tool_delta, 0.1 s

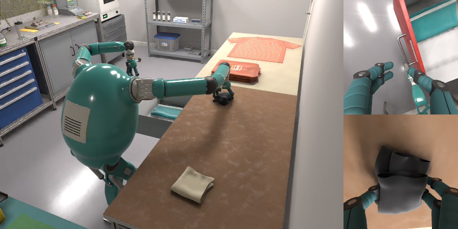R 317 901 1625, 7 99 16, -89 -1 46, 66, tips 0 -42 145, 12 52 146, -12 30 147. L -292 835 1825, 6 100 -7, 67 -9 -74, 30, tips 0 24 146, 12 -23 147, -12 -23 147. Base. Camera 1738, -1 53 85, 100 3 0

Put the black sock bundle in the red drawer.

R501499503501500500492t500505500i500497501m500495500 L500500500500500500501t500500500i500500500m500500500 B500500500
